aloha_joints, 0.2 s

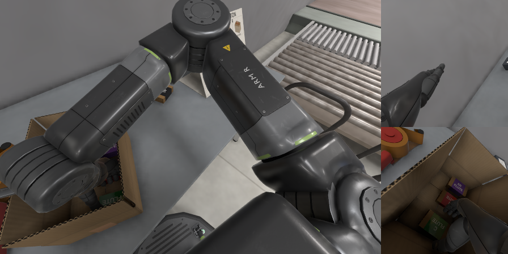R joints 114 3 -100 119 86 -84 126, 304 69 85, -37 7 -93, 91 -17 -37, 75, tips 15 2 125, 21 92 126, 4 93 125, -12 92 122, -28 91 108. L joints 91 53 -24 111 63 -95 28, 516 291 431, 49 -9 -87, -86 15 -49, 24, tips 56 -104 74, 23 -137 104, 4 -148 107, -16 -136 106, -36 -113 96. Torso joints 189. Base. Head -32 46. Camera 137 -40 502, 47 -37 -80, -52 -85 8
[1.597, 0.917, -0.415, 1.938, 1.098, -1.650, 0.495, 0.25, 0.056, -0.104, 0.074, 0.023, -0.137, 0.104, 0.004, -0.148, 0.107, -0.016, -0.136, 0.106, -0.036, -0.113, 0.096, 1.985, 0.050, -1.747, 2.070, 1.506, -1.458, 2.204, 0.78, 0.015, 0.002, 0.125, 0.021, 0.092, 0.126, 0.004, 0.093, 0.125, -0.012, 0.092, 0.122, -0.028, 0.091, 0.108, 0.189, 0.000, 0.000, 0.000, -0.560, 0.803]

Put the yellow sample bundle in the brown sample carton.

[1.595, 0.917, -0.415, 1.937, 1.097, -1.649, 0.495, 0.25, 0.057, -0.104, 0.074, 0.023, -0.137, 0.104, 0.004, -0.148, 0.107, -0.016, -0.136, 0.106, -0.036, -0.114, 0.095, 2.065, 0.095, -1.636, 2.027, 1.636, -1.528, 2.104, 0.91, 0.015, -0.004, 0.125, 0.021, 0.098, 0.126, 0.004, 0.097, 0.125, -0.012, 0.099, 0.122, -0.028, 0.096, 0.106, 0.189, 0.000, 0.000, 0.000, -0.558, 0.803]
